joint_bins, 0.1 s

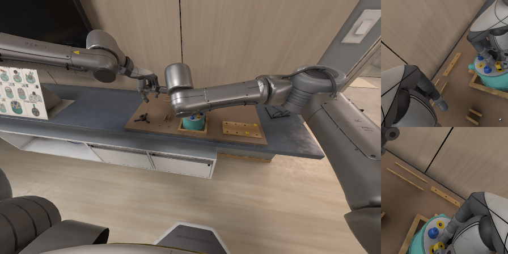R joints 92 24 -78 112 57 -100 113, 589 98 112, 2 -1 -100, 99 -16 2, 3, tips 16 37 134, 17 63 136, 7 49 68, -11 47 60. L joints 112 85 -111 128 83 -39 38, 596 260 169, 0 0 -100, -85 52 0, 19, tips 14 -26 134, 16 -75 135, 7 -47 80, -11 -43 72. Torso joints 540. Base. Head 9 45. Camera 135 14 481, 69 11 -71, 15 -99 0

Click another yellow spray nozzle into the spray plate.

128 128 127 128 127 128 128 0 128 128 128 128 128 128 128 128 128 128 128 128 128 128 128 128 128 128 128 46 128 128 128 128 128 128 128 128 128 128 128 128 128 128 128 128 128 128
